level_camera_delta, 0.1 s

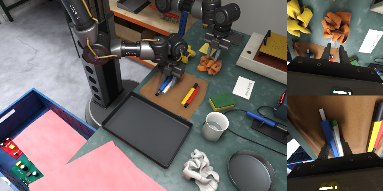R 119 723 637, -6 99 -9, 82 -1 -57, 37. L 321 632 720, 0 100 0, 82 0 -57, 27. Base. Camera 741, 0 79 61, 100 0 0

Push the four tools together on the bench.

R500499500500500500498 L500500500500500500501 B500500500
